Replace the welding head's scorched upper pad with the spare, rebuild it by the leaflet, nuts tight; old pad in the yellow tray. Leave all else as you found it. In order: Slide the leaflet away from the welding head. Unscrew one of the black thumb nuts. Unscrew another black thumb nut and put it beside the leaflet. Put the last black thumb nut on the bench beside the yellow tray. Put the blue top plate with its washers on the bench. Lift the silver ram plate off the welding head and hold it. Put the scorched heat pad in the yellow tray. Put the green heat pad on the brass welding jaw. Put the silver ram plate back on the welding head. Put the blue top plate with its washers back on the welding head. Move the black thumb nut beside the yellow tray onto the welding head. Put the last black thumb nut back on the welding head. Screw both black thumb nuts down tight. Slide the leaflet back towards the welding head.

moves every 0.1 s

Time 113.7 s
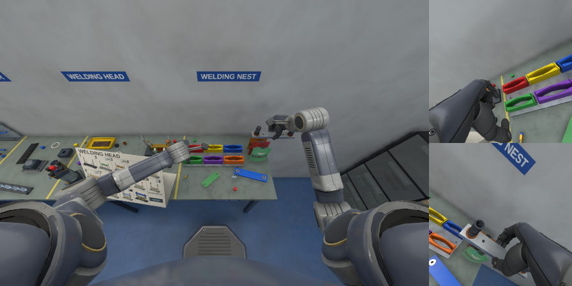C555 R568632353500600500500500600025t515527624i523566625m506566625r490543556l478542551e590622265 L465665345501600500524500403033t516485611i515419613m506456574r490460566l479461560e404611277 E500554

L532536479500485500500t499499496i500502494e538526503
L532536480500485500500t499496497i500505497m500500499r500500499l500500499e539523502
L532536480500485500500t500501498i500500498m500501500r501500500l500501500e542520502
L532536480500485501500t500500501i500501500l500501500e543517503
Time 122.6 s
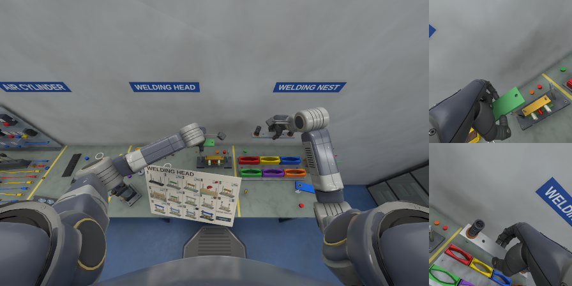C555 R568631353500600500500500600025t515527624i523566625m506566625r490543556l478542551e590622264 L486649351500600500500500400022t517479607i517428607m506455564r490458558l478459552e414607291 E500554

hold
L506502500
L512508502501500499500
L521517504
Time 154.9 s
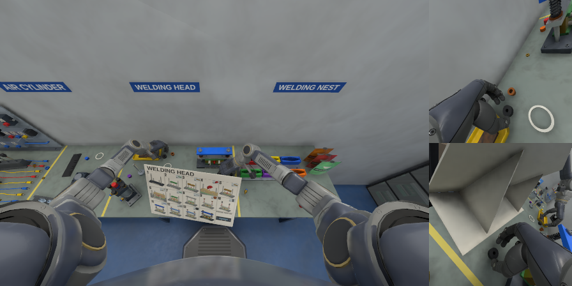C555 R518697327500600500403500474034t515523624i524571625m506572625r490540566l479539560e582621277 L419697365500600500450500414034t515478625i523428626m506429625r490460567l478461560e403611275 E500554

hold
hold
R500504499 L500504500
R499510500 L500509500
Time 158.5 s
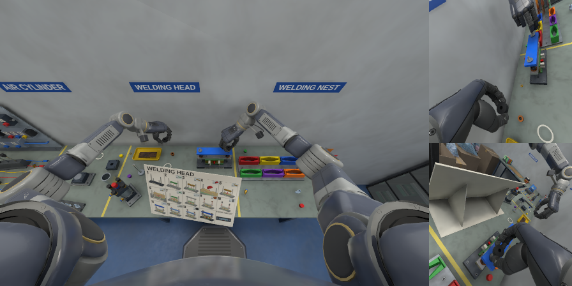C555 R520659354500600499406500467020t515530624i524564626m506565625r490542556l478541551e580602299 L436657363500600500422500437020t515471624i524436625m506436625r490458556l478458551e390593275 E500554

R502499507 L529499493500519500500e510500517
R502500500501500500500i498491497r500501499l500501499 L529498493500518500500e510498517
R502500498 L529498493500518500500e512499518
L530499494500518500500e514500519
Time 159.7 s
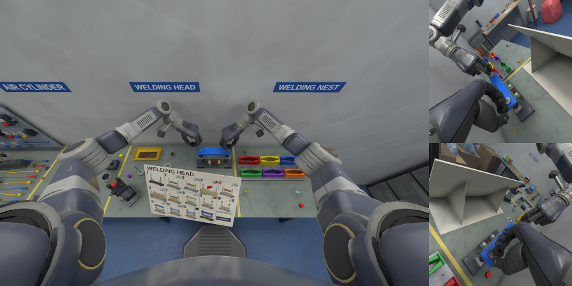C555 R520659355500600500406500467020t515530624i524564625m506564625r490543555l478542550e579601300 L473656356500600500402500518020t515471624i524436625m506436625r490458556l478458551e410592298 E500554

L525500494500516500500e524494517
L520501495501513500500t503483495m500508497r500499500
L511505497501507500500
L505508498500503500500
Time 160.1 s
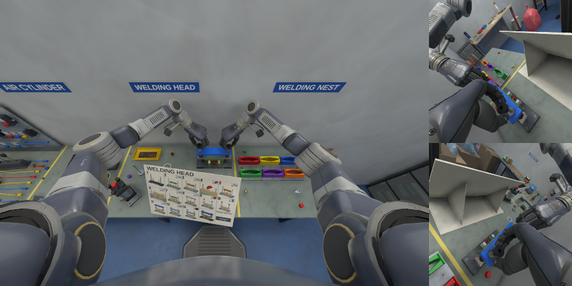C555 R520660355500600500406500467020t515530624i524564625m506564625r490543555l478542550e579601300 L480658355500600500406500533020t515471624i524436625m506436625r490457556l478458551e417591303 E500554

L501506498
hold
hold
hold
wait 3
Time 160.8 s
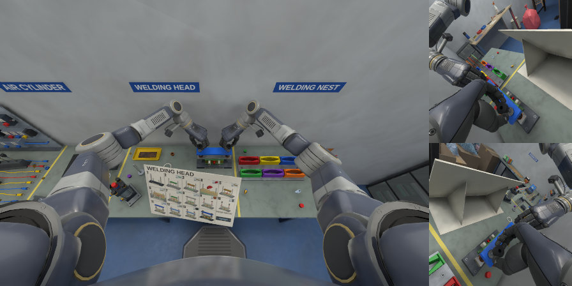C555 R520660355500600500406500467020t515530624i524564625m506564625r490543555l478542550e579601300 L481659355500600500406500534020t515471624i524436625m506436625r490457556l478458551e419592303 E500554

R499499499
hold
hold
hold
R501502498 L500502499
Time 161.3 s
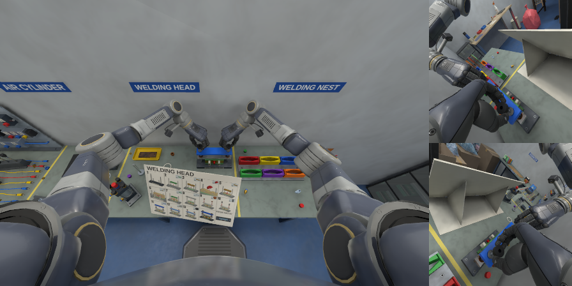C555 R520659355500600500406500467020t515530624i524564625m506564625r490543555l478542550e579601300 L481659355500600500406500534020t515471624i524436625m506436625r490457556l478458551e419592303 E500554

R501504498 L499504499
R501505499 L499505498
R500505499 L500505498
R500505498 L500505498
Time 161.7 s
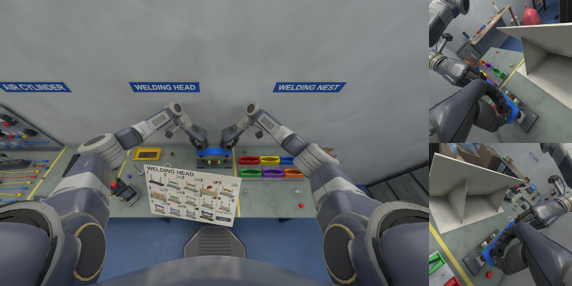C555 R520662355500600500406500467020t515530624i524564625m506564625r490543555l478542550e578601300 L481662355500600500406500534020t515471624i524436625m506436625r490457556l478458551e419593303 E500554

R500503498 L500503498
R500501499 L500501499
hold
hold
hold
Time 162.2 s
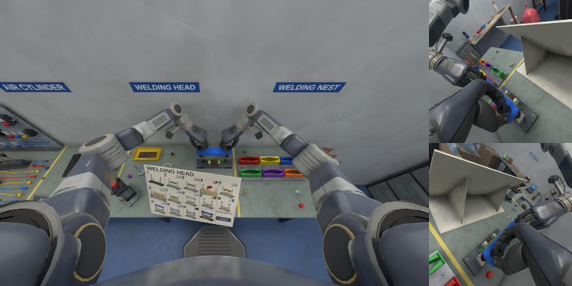C555 R520663355500600500406500467020t515530624i524564625m506564625r490543555l478542550e578602300 L480663355500600500406500534020t515471624i524436625m506436625r490457556l478458551e420594303 E500554

R500501498 L500501498
R500503498 L500503498
R500503499 L500503498
R500503499 L500503499t502487497i499507498m500506498
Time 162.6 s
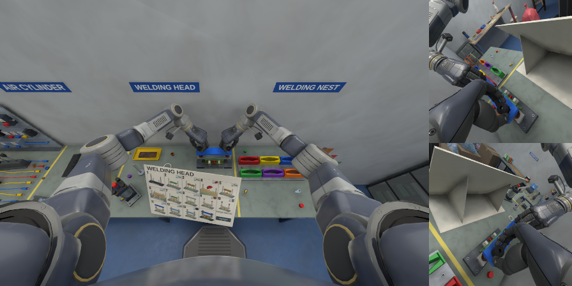C555 R520664355500600500406500467020t515530624i524564625m506564625r490543555l478542550e577602300 L480664355500600500406500534020t515471624i524436625m506436625r490457556l478458551e420594303 E500554

Lt501496499i500502499m500502499
Lt500501500i500499500m500499500
Lt500502500i500498500m500498500
Lt500503500i500497500m500497500
Lt500503500i500497500m500497500
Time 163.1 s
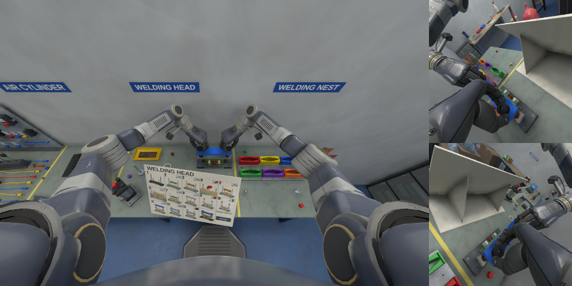C555 R520665355500600500406500467020t515529624i524564625m506564625r490543555l478542550e577602300 L481665355500600500406500534025t515474624i524434625m506434625r490457556l478458551e421594303 E500554

Li500497500m500497500
Lr500501502l500501501
L500499499500496500500r500500504l501502505
L500500499500477501500r500501504l500501504e479504487
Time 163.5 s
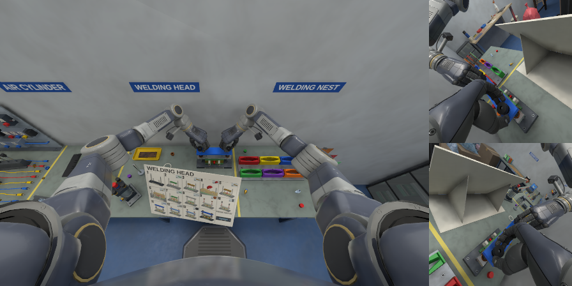C555 R520665355500600500406500467020t515530624i524564625m506564625r490543555l478542550e577602300 L480664355500600500405500532030t515476624i524431625m506431625r490458558l478460552e420595303 E500554

L500500498500458501500r500503504l501502504
L500499498501454500500r500502504l500501504
L500498499501459499500r500501505l501501504e474500480
L501499498500462499500l500499503
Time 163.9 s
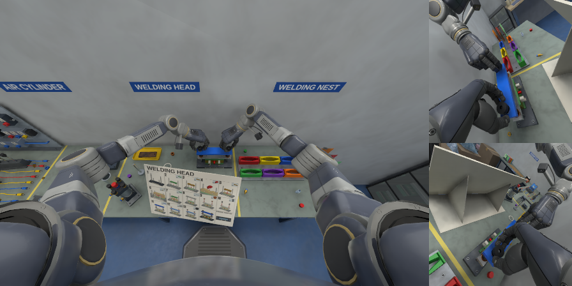C555 R520664355500600500406500467020t515529624i524564625m506564625r490543555l478542550e577602300 L481665355499600500405499470030t515476624i524431625m506431625r490460564l478461558e406597293 E500554

L501499498500463499500l501500502e490509484
L502499498500463499500r500500501e500527478
L501499499500462500500
L500500500500461501500
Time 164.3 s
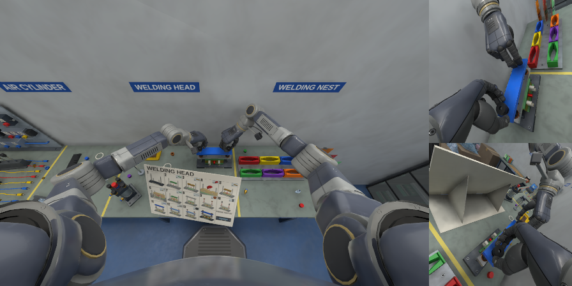C555 R520664355500600500406500467020t515529624i524564625m506564625r490543555l478542550e577602300 L481664355500600500435500424030t515476624i524431625m506431625r490460566l479461560e404604285 E500554

L500499501500459500500
L500499500500454500500
L500500500500449501500
L499501499500446501500t500495500i500505500m500505500e544516511
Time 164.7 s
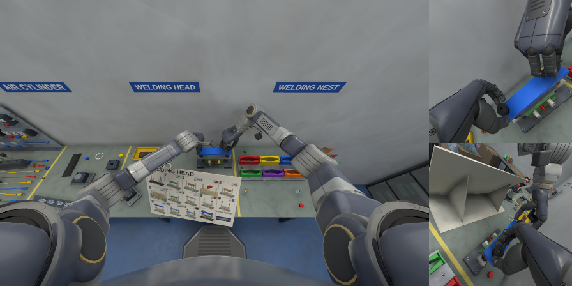C555 R520664355500600500406500467020t515529624i524564625m506564625r490543555l478542550e577602300 L481664355501600500498500400030t515476624i524431625m506431625r490460566l479461560e417617281 E500554

L499501499500444501500
R500501499500512500500e511504492 L500500499500469501500t500495500i500505500m500505500
R501501499500534499500 L500500498500514502500t500496499i499501499m500501499e490498497
R501501498501548499500 L499500498500543501500t501490498i499503499m500504498r500500498l500499498
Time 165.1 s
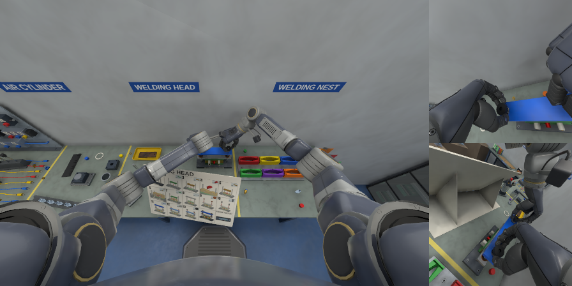C555 R520665355500600499402500480019t515530624i524564625m506564625r490543555l478542550e582605295 L481664355501600500541500409023t515473625i524436625m506434626r490460566l479461560e425619284 E500554

R500501498501551500500 L499500498500549500500t501484495i499506498m500507497r500500497l501500497e462489488
R500500499500549500500 L499500499500548500500i499507498l501500497
R500501499500547500500 L500500499499547501500t500485496i499509498m500509497r500500497l501500497
R500500499501545500500 L500500499499545500500r500500497e472468514
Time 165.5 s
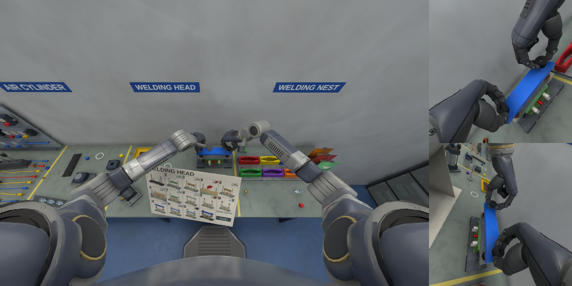C555 R520665355501600499419501559019t514530624i524564625m506564625r490543555l478542550e590614281 L481665355499600500462500408020t516470624i524436625m506434625r490460563l479461556e410612281 E500554

R500500499501541501500 L500500499500541499500l500500498
R500500500501538501500 L499500499500537500500t500485495i499507498r500500497l500500498
R501499500500537500500 L499500500500536500500
R501499500500537499500 L500500500500536500500r500499497l500499498
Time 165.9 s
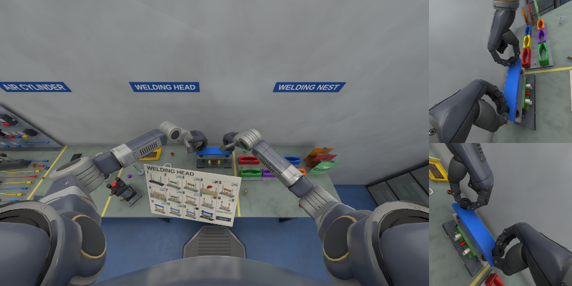C555 R520664355499600500466500594020t514529624i524564625m506564625r490543555l478542550e582623273 L481664355499600500417499445020t515471624i524437625m506435625r490460559l479461554e404600289 E500554

R500500500500538499500 L500500500500538500500
R500500499500540500500t502513497i498492498m501494498e476503510 L500500500500540500500t500487496i499506498m500507497
R501500499500545500500t501506499i499497499m500497499 L500500500499545500500t500494499i499503499m500503499r500501500
R501500499500548499500t500499500i500501500m499500500 L501500499499548500500t500501500i500499500m500499500r500501501l500501501
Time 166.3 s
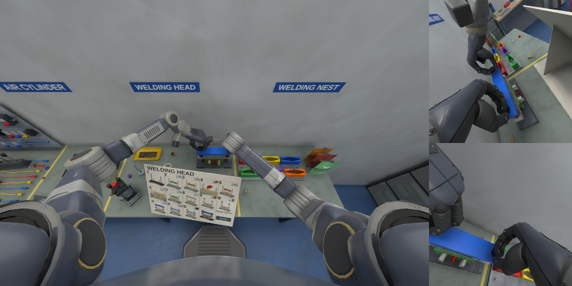C555 R520665355499600500518500598020t514529624i523564625m506564625r490543555l478542550e571625277 L481665356500600501400500493020t516471624i524436625m507435625r490459558l479460553e413598297 E500554

R500500499500517499500t500498500i500502500m499502500 L501500499500517500500t499502500i500499500m500498500e515495513
R501500499500474500500t500497500i500503500m500503500e518503488 L501500498500475501500t499503500i500498500m500497500
R501499498500455500500 L500499496500456501500
R501497497501455500500e528499485 L501498497500456499500
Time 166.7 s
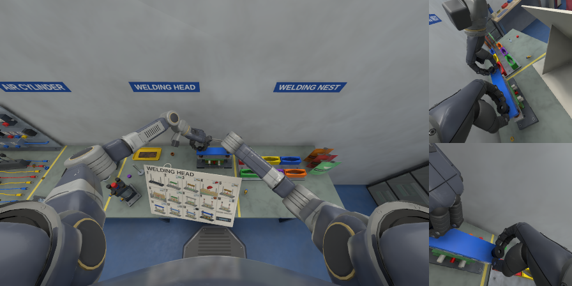C555 R520665355500600499521501598027t515525624i524567625m506567625r490543555l478542550e573626274 L481665355499600500400499496026t516473624i525433625m507433625r490460559l478461553e410598293 E500554

R500498498501458501500m500501500r500500501l500500501 L501499498500459499500e484509480
R501499500500460501500r500499502l501498503 L502500499500461500500i500499500r500500501e495520477
R500500500500461501500 L502500500500462500500l500500501e503526478
R500500500500461501500r500499502l501499503 L501500500500461500500t499500500r500500502l501500502
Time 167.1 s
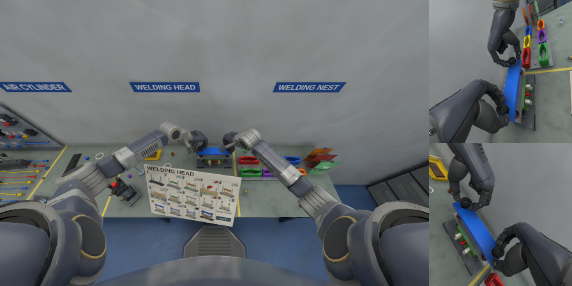C555 R520665355501600500459501591028t514525624i524568625m506568625r490542557l478541552e584621274 L481665355500600500421500439027t516474624i524433625m507431625r490460559l478461554e406606284 E500554

R501500499500459500500i500501500r500499506l500499504 L500499499500459500500l501500503
R501499499500457500500 L499499499501457500500t499500500r500500502l500500503
R501498499500456501500r500500503l500499504 L499499500501454501500r500500502l500500503
R500498500500454501500t501500500m501501500r500500502l501499503 L500500500500453501500i499499500r500500502l500500503e536518503
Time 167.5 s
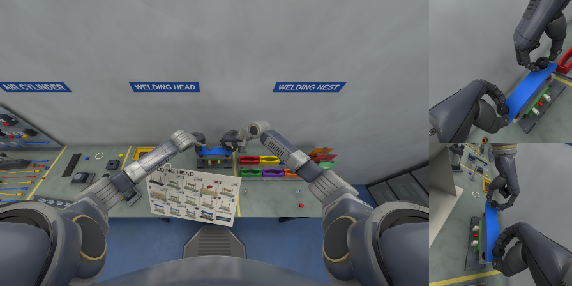C555 R520665355501600500413501550028t514525624i524568625m506568625r490540563l478539557e590611284 L481664355501600500472500404028t515474624i524432625m507431625r490460562l479461557e415618278 E500554

R500499500500451501500t501505500i500495500m501495500r500500503 L500501499500451501500t500495500i499504500m500505500r500499504
R499499500500448501500 L499501499500447501500e541503521
R499498499500467501500t500501500i500499500m500499500 L499500498500466501500i500504500
R500499498500509500500t500504499i500499500m500499499l500501500 L500500499500510501500t501495499i500500499m500502499
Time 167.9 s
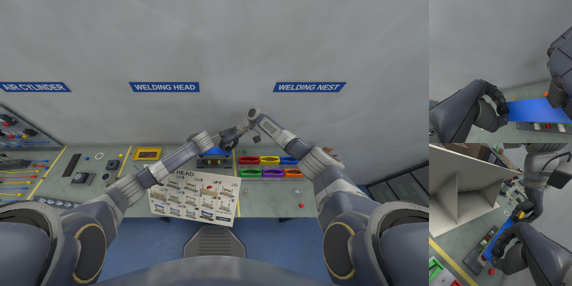C555 R520665355500600500402500478023t516527625i524566626m507565626r490540565l479539559e581603297 L481664355500600501545500411023t514473625i523435625m507434626r490459566l479461559e429620283 E500554

R500499497500541499500t500511497i499497499m500497498r500500497l500501498 L499500498499541501500t502488497i500502499m499504498r500500497l500499498e470499484
R500499496501550500500t500508498i499497499l501500497e519527461 L499499496500549500500t502482494i499505498m499506497l501500497
R499499498501548500500t502508498i499496499m500495498r500500497l501501497e508528463 L499500498500549500500t500484495l501499497
R499499500500547500500t503509497i499495498m499493497r500500497l501501498 L499500500500548500500t499485495i499508498m500510496r500500497l501499498e466476505
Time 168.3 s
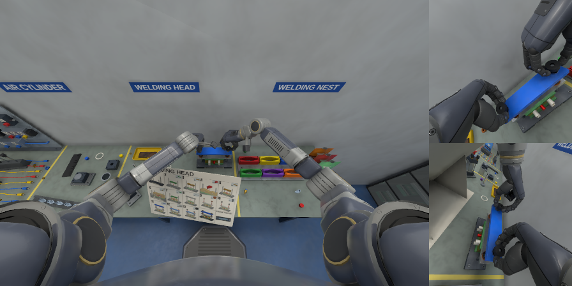C555 R520665355501600500410501543022t513530624i524567625m507567625r490540563l479539557e588613283 L481664355500600500481500402020t517469624i523436625m506434625r491459563l479461557e415618278 E500554

R499499500500546500500t504511497i499494498m499492497l501500498 L499500500500547500500l500500498
R499498499501544500500t503513496i499493498r500500497l500500498 L499500500500544500500m500509497r499500497l500500498
R499498499501541500500l500500498 L498500500500541500500t498485495r499500497l500500498
R499498500501538500500t502515496i499492498m500492497r500501497l500500498 L498499500500539500500
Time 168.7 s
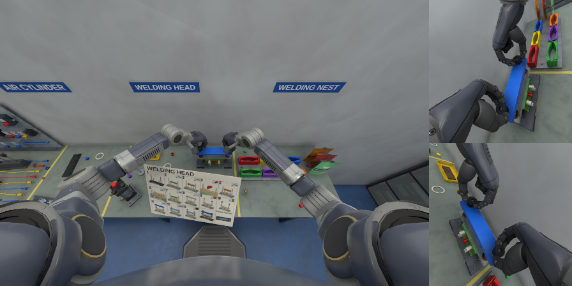C555 R520665355500600499455501590020t515530624i523566625m506565625r490540560l479540554e583622273 L481665355499600500424499435019t517470624i524437624m506435625r490460560l479460554e406606284 E500554

R500498500501539500500l500501498 L499499501500540500500r500499497l500499498
R500498500501541499500 L499500501500541499500
R500498500500544499500t501510498i499495499m500495499l500500499e474501516 L499500501500544499500t498490497i499504499m500505498r500500499l500500499
R500498500500549499500t500502500i500499500m500499500l500499501 L500500501500550500500t500498500i500501500m500501500r500501501l500501501
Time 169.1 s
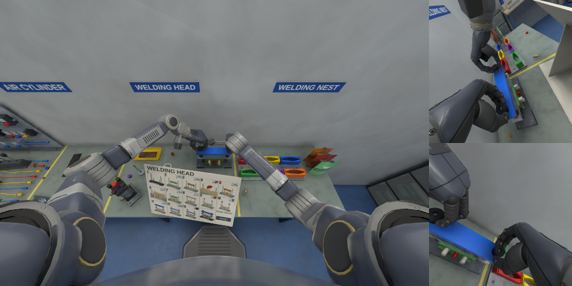C555 R520665355499600499516501599020t515530624i524566625m506565625r490541558l478541552e572626274 L481665355499600500400499491019t517470624i524437625m505435625r490459557l478459552e411601294 E500554

R500498500501540499500t500499500i500501500m500501500r500500501 L501499501500540500500t500501500i500499500m500499500
R501499500501500499500t500498500i500502500m500502500 L501499501500500499500t500502500i500498500m500498500r500500501e501498502
R501499499500463500500t501499499m500502499e524504483 L500499500500464500500e473509478
R501499497500452500500i500501500 L500498498500453500500
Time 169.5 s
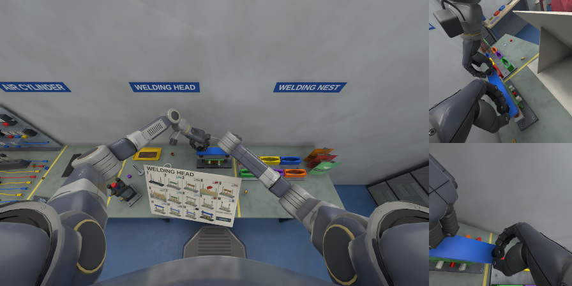C555 R520665355500600500523500597026t515526624i524567625m506567625r490541558l478540553e571626274 L481665355499600500400499497024t518472624i524433625m505433625r490460558l478460553e413600294 E500554

R501499497500454500500t500502499 L502498497500455500500e480515472
R500499499500456500500 L502499498500457499500e494525471
R500500500500457500500t500499500r500499501l501500501 L501500500500458499500e503528473
R501501500500458501500t500499500 L500500501500459500500
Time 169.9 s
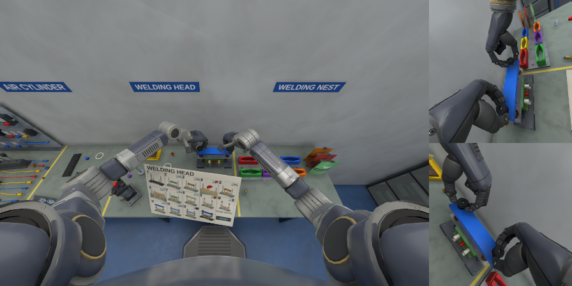C555 R520664355501600500465501594025t515527624i524568625m506568624r490541559l478540553e582623273 L481665355500600499418500442024t517473624i524434625m505432625r490460559l478460553e408610283 E500554

R501500499500456501500 L501499500500457501500
R501499499500455501500 L500499499501455501500
R501499499500454501500m500500501r500500502l500500502 L500499499501454501500t499500500
R501499499500452501500t500499501i500501500l500499504 L500500499500453501500
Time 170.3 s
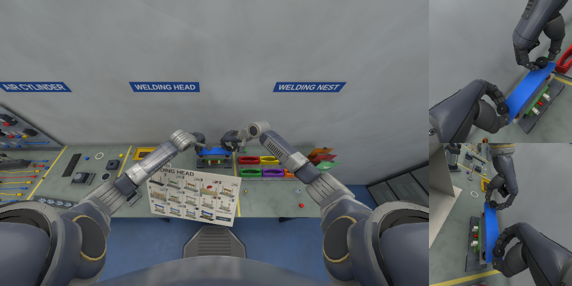C555 R520665355501600499410501544026t515526624i524568625m506568625r490540560l479540554e588613283 L481664355501600500479500402025t517473624i524434625m505432625r490460559l478460553e417621276 E500554

R500499500500451501500t500503501i500496500m500496501r500500506l500499505 L499501499500451501500t498501500i500503500m501504500r500500508l501501506e535508513
R499499500500448501500m501500500 L499501499499448501500
R499499500501463501500t500501500i500501500m500499500 L499500499500462501500t499500500i500498500m501500500r500500506
R500499499501505500500t500505498i500499499m500498498l500501500e505500497 L500500498500504501500t500492499i499501500m500501499r500499500l500500501e498499500
